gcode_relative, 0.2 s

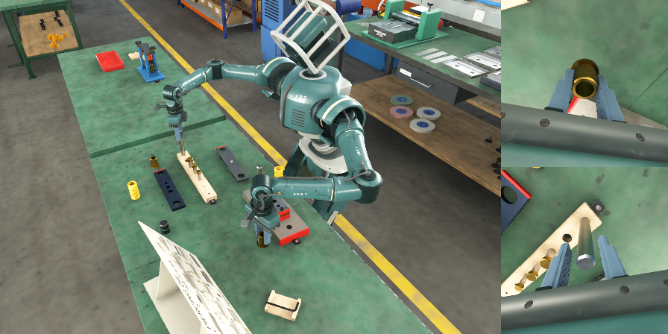R 493 -328 129, -1 0 -100, -50 -87 0, 36. L 459 378 121, 0 0 -100, 25 -97 0, 29. Base. Camera 860 1150 1067, -34 -72 -61, -89 46 -4

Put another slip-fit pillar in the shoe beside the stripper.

T1 G91 G1 X0.2 Y0.1 Z-16.9
T2 G91 G1 X0.0 Y0.0 Z0.0 A0.0 B0.0 C0.0 S0.8
